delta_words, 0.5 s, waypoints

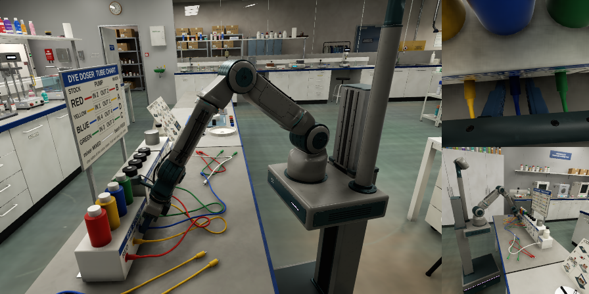R -268 542 713, -48 88 0, 0 0 100, 28. Base. Camera 599, -1 35 94, 100 3 0

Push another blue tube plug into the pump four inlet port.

R right 5 up 19 away 1 tipaway 0 close 1 B500500500
